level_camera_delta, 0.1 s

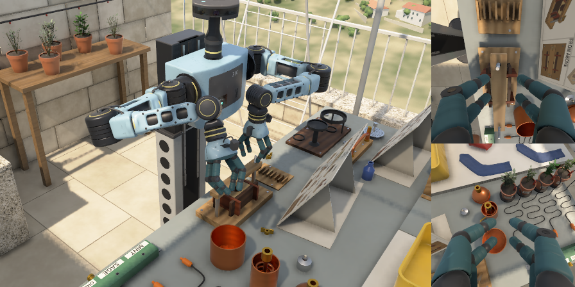R 56 697 900, 27 83 -48, -84 -5 -55, 21, tips 18 -18 131, 19 18 131, -19 18 131, -19 -18 131. L 158 815 1248, -1 100 -5, 78 -3 -63, 43, tips 18 30 131, 19 -30 131, -19 -30 131, -19 30 131. Base. Camera 1008, 1 53 85, 100 -3 0

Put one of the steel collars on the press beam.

R501499501500500500501t500500500i500500500m500500500r500500500 L555491555495500498501t500500500i500500500m500500500r500501500 B500500500
